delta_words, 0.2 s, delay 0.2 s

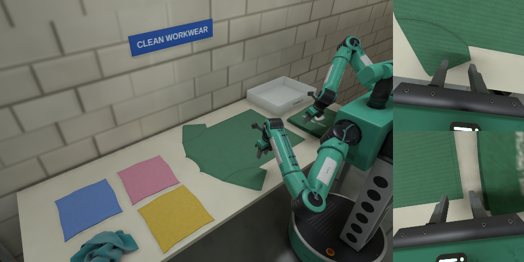R 630 884 1305, -23 93 30, 82 2 57, 40. L 295 882 1008, -12 98 18, 83 0 56, 40. Base. Camera 1025, -3 58 81, 100 5 0

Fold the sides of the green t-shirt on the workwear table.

R left 26 down 34 near 27 tipaway 1 tipleft 2 L left 18 down 25 near 67 tipaway 1 tipleft 1 B500500500
